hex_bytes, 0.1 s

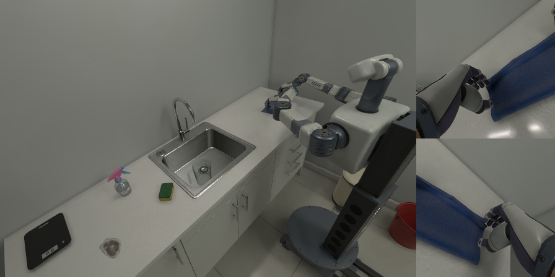R 549 797 1532, -15 98 12, -76 -19 62, 38, tips 15 21 124, 21 74 125, 4 73 125, -12 74 122, -28 76 110. L 412 796 1356, -15 98 12, 75 19 -64, 37, tips 15 -21 125, 21 -73 125, 4 -73 125, -12 -74 122, -28 -76 109. Camera 1755, -7 61 79, 99 12 0

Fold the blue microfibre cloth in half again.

8028117B880080080090E8008008008008008008008008008008008008008008007FE7E97B080080080090B800800800800800800800800800800800800800800800
